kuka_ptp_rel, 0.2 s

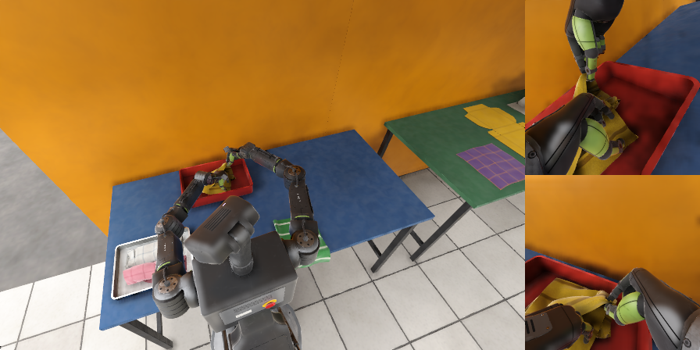R joints 89 23 -95 52 89 -40 42, 725 -114 910, 6 43 -90, 100 -6 3, 0, tips 15 38 124, 17 53 124, 7 45 62, -10 43 56, -22 41 51. L joints 71 4 -71 49 69 -48 15, 646 -72 826, -8 -25 -97, -87 49 -5, 26, tips 15 -18 124, 15 -75 125, 7 -44 74, -10 -40 66, -21 -39 60. Torso joints 353. Base. Camera -273 36 1909, 63 -22 -74, -35 -94 -2

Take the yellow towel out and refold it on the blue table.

L: PTP_REL {A1 0.22, A2 0.17, A3 -1.38, A4 -0.11, A5 1.01, A6 0.87, A7 0.14}
L: GRIP(26.1)
